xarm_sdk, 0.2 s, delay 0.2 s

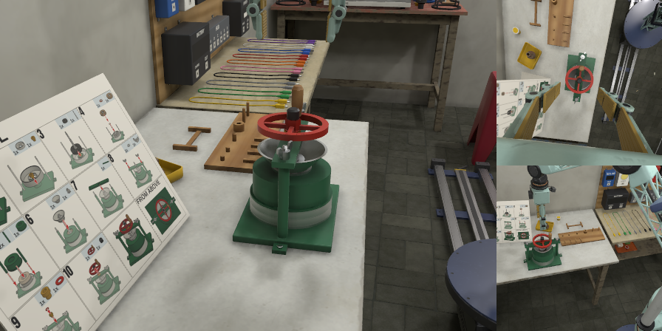R 669 588 351, 0 0 -100, -100 0 0, 100. Camera 560 1462 517, 19 -88 -43, -98 -21 -1
arm.set_servo_cartesian([668.9, 588.3, 350.8, -179.8, 0.2, -90.1])
arm.set_gripper_position(482)

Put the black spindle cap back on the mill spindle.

finish()
